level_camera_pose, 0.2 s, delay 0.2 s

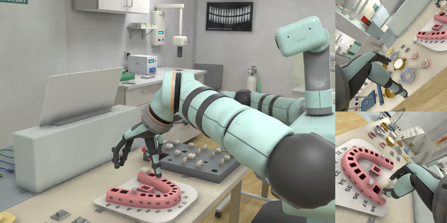R -39 440 1181, 0 100 0, -71 0 -70, 14, tips 13 21 104, 13 58 105, 5 38 53. L -56 289 705, 0 100 0, 86 0 -52, 81, tips 13 10 103, 18 -89 104, 3 -90 105. Base. Camera 556, 1 23 97, 100 -2 0
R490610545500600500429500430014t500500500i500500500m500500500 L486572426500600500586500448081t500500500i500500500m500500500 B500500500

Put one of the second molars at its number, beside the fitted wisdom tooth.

R489614545500600500429501429000t501517495i502483495
